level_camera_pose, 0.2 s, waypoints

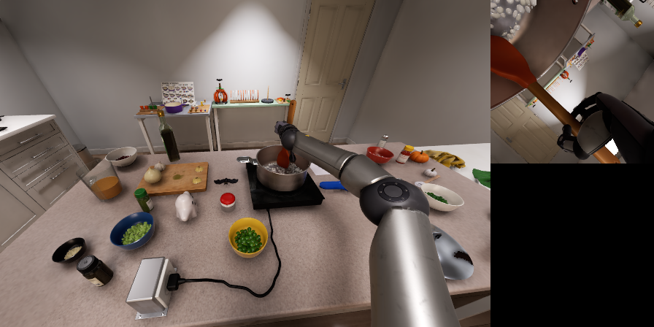R 189 285 658, 65 18 74, -75 1 66, 7, tips 15 25 90, 15 52 91, 5 38 53, -8 37 47. Base. Head -6 35. Camera 1464, 0 58 81, 100 0 0
R547571415565518574425501566007t500500500i500500500m500500500r500500500 B500500500 E500500

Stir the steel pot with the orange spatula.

R541571410565518574425500566000t503523486i505477484
